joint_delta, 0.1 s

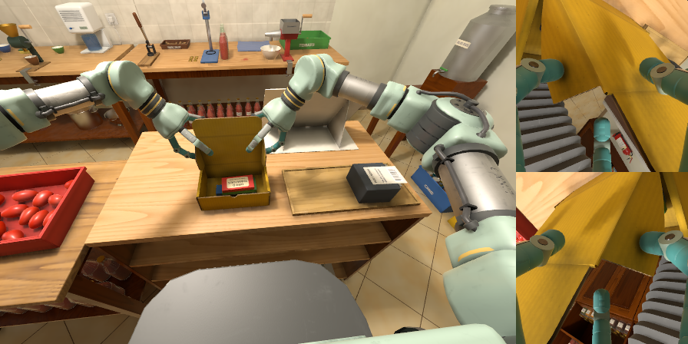R joints 90 31 -83 83 -91 82 -4, 565 -45 1044, -2 58 -81, -88 -40 -27, 74, tips 0 -45 147, 38 24 146, -39 22 146. L joints 98 38 -98 83 -76 77 -14, 564 109 1043, -2 -59 -81, 87 -40 27, 75, tips 0 45 146, 38 -24 147, -39 -23 146. Torso joints 378. Base. Camera 107 -7 1413, 68 -7 -73, -9 -100 0

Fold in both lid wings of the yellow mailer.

R486517503543494481478498t500500500i498498500m500500500 L490519504544489476482498i498502500m500500500 B500500500
